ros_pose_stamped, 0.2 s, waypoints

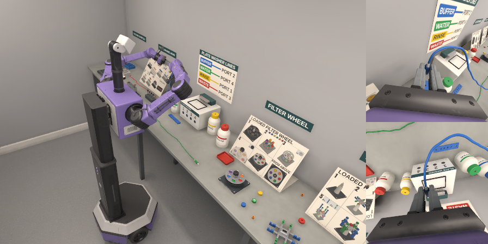R 504 -58 329, 37 -1 -93, 2 100 0, 14. L 659 346 351, 64 -66 -40, -72 -70 0, 14. Base. Camera -427 -1305 1108, 50 66 -56, 82 -57 5
right_pose: {position: {x: 0.5037, y: -0.0581, z: 0.3286}, orientation: {x: 0.011, y: 0.982, z: -0.004, w: 0.186}}
right_gripper: {position: 0.0143}
left_pose: {position: {x: 0.6593, y: 0.3456, z: 0.3515}, orientation: {x: 0.769, y: -0.327, z: 0.507, w: 0.213}}
left_gripper: {position: 0.0143}
base: {forward: 0.0000, left: 0.0000, turn_left: 0.000}

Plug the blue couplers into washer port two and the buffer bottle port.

right_pose: {position: {x: 0.5044, y: -0.0406, z: 0.2544}, orientation: {x: 0.000, y: 0.981, z: 0.001, w: 0.193}}
right_gripper: {position: 0.0000}
left_pose: {position: {x: 0.6469, y: 0.3191, z: 0.2910}, orientation: {x: 0.769, y: -0.313, z: 0.517, w: 0.208}}
left_gripper: {position: 0.0000}
